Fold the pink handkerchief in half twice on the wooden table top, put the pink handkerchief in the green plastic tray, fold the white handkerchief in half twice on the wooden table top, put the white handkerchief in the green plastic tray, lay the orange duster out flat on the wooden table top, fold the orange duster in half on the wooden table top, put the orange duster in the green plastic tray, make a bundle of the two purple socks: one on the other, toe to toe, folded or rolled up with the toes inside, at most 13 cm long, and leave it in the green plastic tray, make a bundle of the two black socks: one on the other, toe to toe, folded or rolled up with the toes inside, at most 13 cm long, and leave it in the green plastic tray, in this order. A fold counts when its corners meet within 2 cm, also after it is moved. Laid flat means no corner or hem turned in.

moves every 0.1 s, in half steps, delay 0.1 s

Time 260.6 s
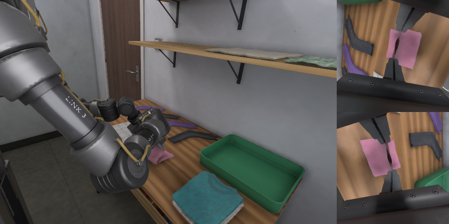C525 R498625425523587544566453558002e476571327 L484626441548586515434547441002e382584446

Le507490553
Le509488549
Le511484547
R502502502 L502502500e512488531
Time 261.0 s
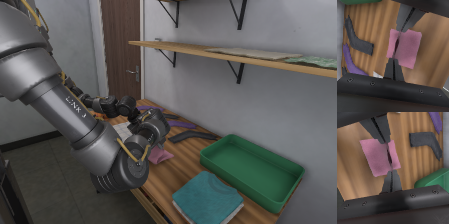C525 R498625425524587544566453558002e477571327 L484626441548586515434547441002e384581457

R506504504498500504500 L506504504498500502500e508496506
R509506509496500506500 L509506509496500506500e505504482
R513508511494500508500 L511508511494500508500
R515512513494500508500 L515510511494500508500
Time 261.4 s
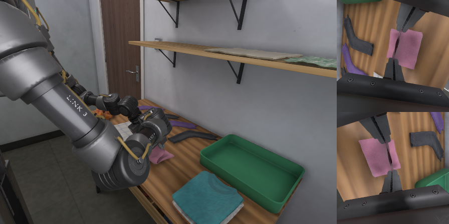C525 R499626426522588543567455559002e477571330 L485627442547587514433545441002e386580460

R515514513491500509500 L515516515491500509500
R517518515489500509500 L517518515491500511500
R519520517487500513500 L517522515489500513500
R519524515487500515500 L517522515489500515500
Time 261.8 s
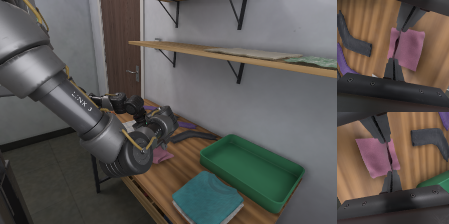C525 R502629428516591537569462561002e478569338 L488630445541591509431537438002e389581453

R519526515485500519500 L515526515485498519500
R515528513483500519500 L513528511485498521500
R511526511483500519500 L511528509485500521500
R508526506483500519500 L508526506487500521500
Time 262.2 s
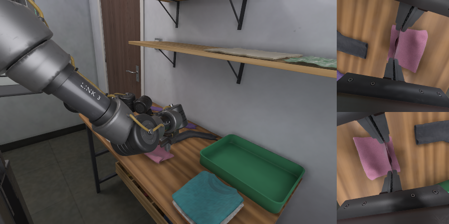C525 R506634432505596528573478565002e481563352 L491635448530596500427522435002e398578446

R506522504485500517500 L506522504487500519500
R506518504485500515500 L504518502489500517500
R506516502487500511500 L502516502489500513500
R500512500489500509500 L502512502491500509500
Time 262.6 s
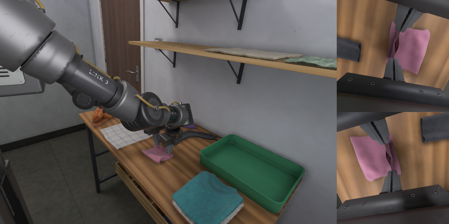C525 R507639433493598517575494566002e484552367 L493640448516598491425506434002e409573445

L500506500496500506500
R498504496
R500502496
hold
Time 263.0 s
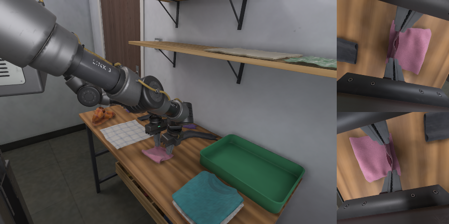C525 R508641433489599513575500567002e483545376 L493641449512598487425500434002e413571446

hold
hold
R502500502502500498510 L502500504502500498510
R504498504504500496512 L504498504504500496512
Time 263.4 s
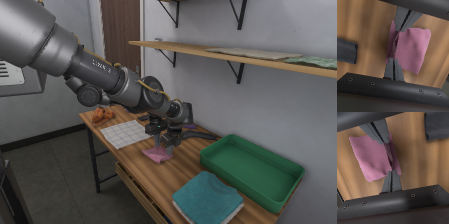C525 R508641433489599513575500567002e483545376 L493641449512598487425500434002e413571446

R506498504506500494500 L506498502504500494500
R506496504 L506496502504500494500
R504498502502500496500
hold
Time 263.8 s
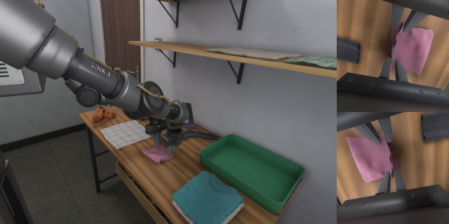C525 R509641433492598516575495566014e484548372 L494641449515598490425505434014e411572446

hold
hold
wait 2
L500500500
hold
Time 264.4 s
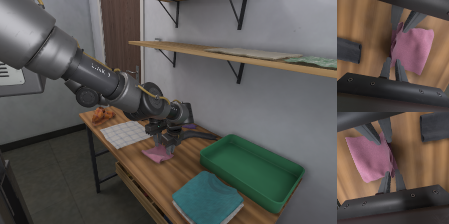C525 R509640434493598516574494567014e484549372 L494641450515598490425505434014e411572446

hold
R506496502504500496507 L504496504504500494507
R510492507509500491513 L507492508509500491513
R510488507511500487500 L507488508511500487500
R506482506513500487506 L506482506513500487504
R506476502513500487500 L504474504513500487500
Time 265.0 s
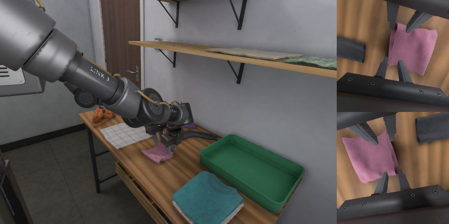C525 R510639435498598521574487566027e484553366 L495639451521598495426512434027e409573447

R504470498513500487500 L502468506513500487500
R500468494511500491500 L494470502509500489500
R497472490506500494500 L488474499505500492500
R493478488502500496500 L486478495502500496500
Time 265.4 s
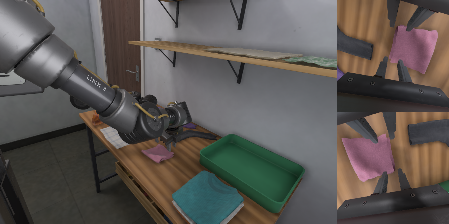C525 R511634435506596529572476564028e484559355 L495634452529596503427525436028e402576449

R489484483502500496500 L484482495502500498500
R487486483 L484486495502500498500
R491490483 L484492495
R495494492 L490496495
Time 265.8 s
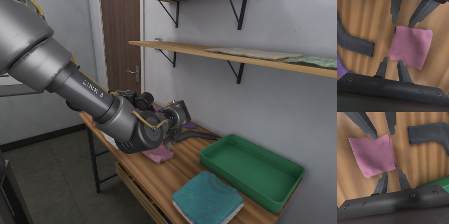C525 R509629431509595531572473564028e484562348 L492630451532595505428527436028e397578448

R496500498500500500500
hold
R500500500
hold
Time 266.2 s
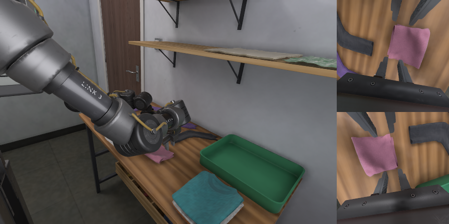C525 R508629431509595531572472564028e483562348 L491629450532595505428527436028e397579448

R496500498500500500494 L496500496500500500495
R486502497498500502500 L489502489498500502500
R478504495496500506486 L481506483496500504485
R472506492495500508500 L475510476496500506500
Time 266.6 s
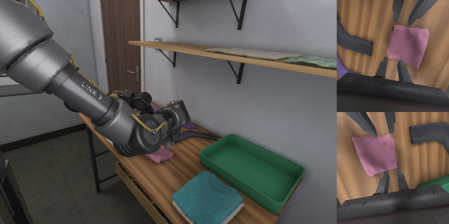C525 R507629430508595530572474564015e483563348 L490630449531595504428526436017e396579447

R469510490494500508487 L472516474494500508487
R465516488492500507500 L468520470491500509500
R467520488491500509500 L466526470491500511500
R471526484489500511500 L468532472491500511500
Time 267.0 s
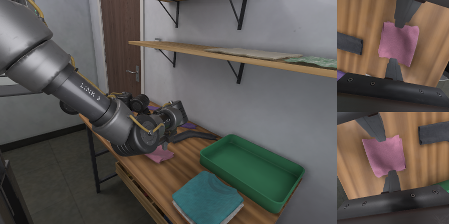C525 R501631428504596526573480565000e481564349 L485633444527596500427520435000e394581443

R475530486489500511500 L473538476489500511500
R481530489491500509500 L481536483491500509500
R489530491496500506500 L487530489496500506500
R494526494 L492524494
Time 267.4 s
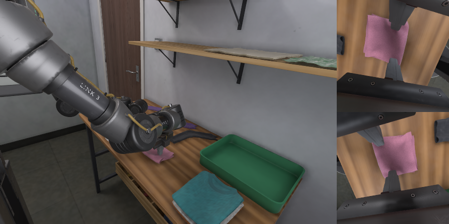C525 R496637426497598520574489566000e479564352 L479639439519598494425510434000e393581439

R496520496 L494518496
R498510498 L498508500
hold
hold
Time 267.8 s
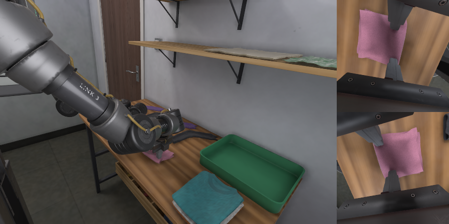C525 R495641425496598519574491566000e479565352 L478643438518598493425509434000e392581439

hold
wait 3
R498500500 L498502498
R496502498 L496502496
L494502496
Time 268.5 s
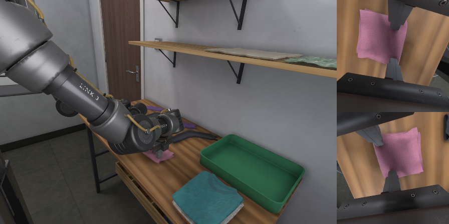C525 R495641425496598519574490566000e479565352 L478643438518598493425509434000e392581439

R496504496 L494502496
R496504496 L494502494
R494504496 L494502494
R496502496 L494500496
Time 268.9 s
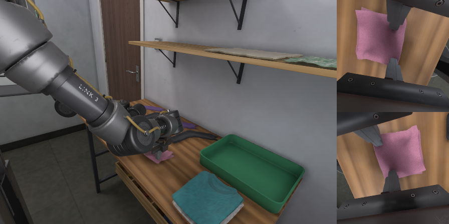C525 R494642424496598519574491566000e478565351 L477644437518598493425509434000e391582439

R496502498 L496500498
R498502498 L498500498
hold
hold
hold
